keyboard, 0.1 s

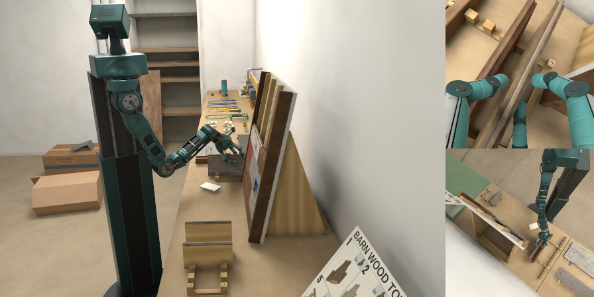R 63 631 1606, 64 76 11, 7 8 -99, 36, tips 0 -26 152, 23 13 153, -23 13 152. Base. Camera 1589, -1 34 94, 100 2 0

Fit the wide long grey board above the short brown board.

> w1
